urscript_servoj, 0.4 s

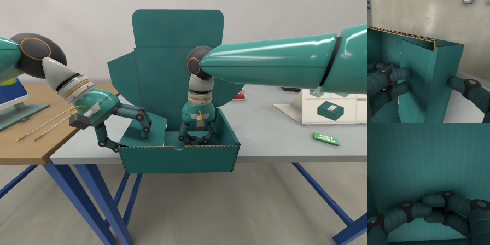R joints 71 20 -62 61 64 -84 -39, 526 -39 777, 1 1 -100, -1 100 1, 0, tips 0 -5 124, 12 1 125, -12 1 126. L joints 50 51 -45 94 89 -66 -44, 465 119 840, 2 -57 -82, -11 81 -57, 50, tips 0 34 136, 12 -32 135, -12 -34 136. Torso joints 481. Base. Head 0 32. Camera 195 0 1059, 85 0 -52, 0 -100 0
servoj([1.2429, 0.3465, -1.0780, 1.0656, 1.1128, -1.4618, -0.6802]) # right
rq_move(255) # right
set_thumb([0.000, -0.005, 0.124]) # right
set_index([0.012, 0.001, 0.125]) # right
set_middle([-0.012, 0.001, 0.126]) # right
servoj([0.8675, 0.8856, -0.7897, 1.6489, 1.5606, -1.1590, -0.7698]) # left
rq_move(153) # left
set_thumb([0.000, 0.034, 0.136]) # left
set_index([0.012, -0.032, 0.135]) # left
set_middle([-0.012, -0.034, 0.136]) # left
set_torso([0.481])
set_base([0.000, 0.000, 0.0000])
set_head([0.0005, 0.5514])

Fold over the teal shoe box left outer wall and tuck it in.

servoj([1.2339, 0.3350, -1.0886, 1.0279, 1.1046, -1.4420, -0.6979]) # right
set_thumb([0.000, -0.002, 0.126]) # right
set_index([0.012, 0.000, 0.128]) # right
set_middle([-0.012, -0.001, 0.128]) # right
servoj([1.0327, 0.8106, -0.9348, 1.6054, 1.3812, -1.3114, -0.6112]) # left
rq_move(160) # left
set_thumb([0.000, 0.032, 0.134]) # left
set_index([0.012, -0.031, 0.133]) # left
set_middle([-0.012, -0.032, 0.134]) # left
set_torso([0.480])
set_base([0.000, 0.000, -0.0001])
